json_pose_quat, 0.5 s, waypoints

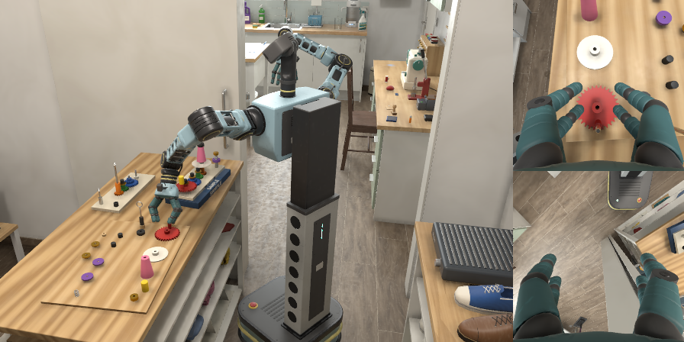R 392 -329 397, 0 0 -100, 0 100 0, 112, tips 19 -66 131, 19 66 131, -19 66 131, -19 -66 131. L 122 572 84, -31 43 -85, 81 59 0, 43, tips 19 29 131, 19 -30 131, -19 -30 131, -19 30 131. Base. Camera -1185 1294 979, 67 -61 -43, -67 -74 -1
{"right": {"position": [0.392, -0.329, 0.397], "rotation": [0.001, 0.000, -1.000, 0.000], "gripper": 0.112, "thumb": [0.019, -0.066, 0.131], "index": [0.019, 0.066, 0.131], "middle": [-0.019, 0.066, 0.131], "ring": [-0.019, -0.066, 0.131]}, "left": {"position": [0.122, 0.572, 0.084], "rotation": [0.247, -0.435, -0.856, -0.128], "gripper": 0.043, "thumb": [0.019, 0.029, 0.131], "index": [0.019, -0.030, 0.131], "middle": [-0.019, -0.030, 0.131], "ring": [-0.019, 0.030, 0.131]}, "base": [0.000, 0.000, 0.000]}

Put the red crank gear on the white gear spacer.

{"right": {"position": [0.392, -0.330, 0.397], "rotation": [0.001, 0.000, -1.000, 0.001]}, "left": {"position": [0.121, 0.572, 0.070], "rotation": [0.247, -0.432, -0.858, -0.124], "gripper": 0.032, "thumb": [0.019, 0.024, 0.131], "index": [0.019, -0.024, 0.131], "middle": [-0.019, -0.025, 0.132], "ring": [-0.019, 0.026, 0.132]}}
